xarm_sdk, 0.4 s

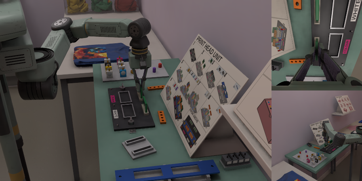R 622 48 62, 1 1 -100, -97 24 -1, 7. Base. Camera 182 -994 644, 33 82 -47, 93 -38 -1
arm.set_servo_cartesian([622.3, 48.1, 62.1, -179.3, 0.5, -103.6])
arm.set_gripper_position(49)
base.move(0.0, 0.0, 0.0)

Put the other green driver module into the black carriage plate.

arm.set_servo_cartesian([622.1, 47.1, 46.3, -179.3, 0.3, -103.6])
arm.set_gripper_position(0)
base.move(-0.2, 0.1, 0.0)
